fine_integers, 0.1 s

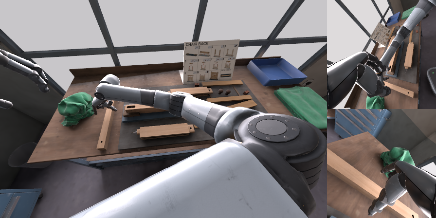R 605 144 75, 1 -1 -100, 31 95 -1, 70, tips 17 -12 122, 29 105 124, 6 44 80, -13 40 73. L 410 200 442, -1 0 -100, -45 89 1, 56, tips 16 -10 124, 27 -82 125, 6 -83 125, -16 -82 121. Base. Head -24 55. Camera 116 -29 630, 52 -23 -82, -41 -91 0
60527,14424,7503,4901,30901,-143,6994,1657,-1227,12205,2891,10454,12401,560,4380,8040,-1293,3966,7258,41014,19990,44182,7212,-30499,-91,5556,1643,-1046,12374,2674,-8191,12493,560,-8312,12503,-1576,-8235,12109,0,0,0,-4177,9598

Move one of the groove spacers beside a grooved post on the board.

60527,14420,7493,4899,30903,-147,7080,1666,-1325,12195,2871,10457,12406,560,4340,7532,-1270,3958,6735,41016,19977,44184,7213,-30498,-93,5620,1645,-1051,12375,2680,-8204,12494,560,-8320,12503,-1582,-8195,12109,5,-1,-2,-4173,9596
